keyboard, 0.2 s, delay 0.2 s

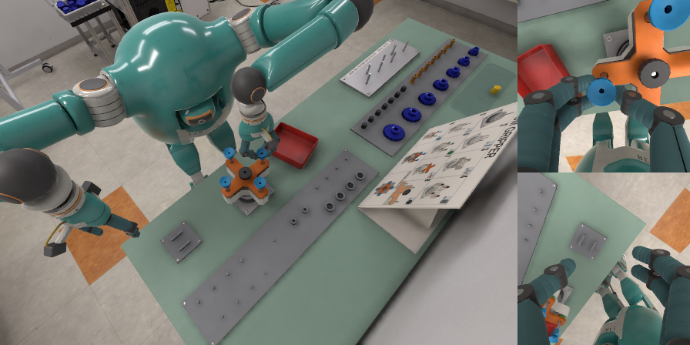R -328 522 169, 1 100 0, -98 0 21, 63, tips 0 -41 145, 12 39 147, -12 39 146. L -25 600 407, 6 100 -1, -87 5 -49, 14, tips 0 16 145, 12 -16 147, -12 -13 146. Base. Camera 756, -4 87 50, 100 5 0

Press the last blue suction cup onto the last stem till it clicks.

L> f5 x14
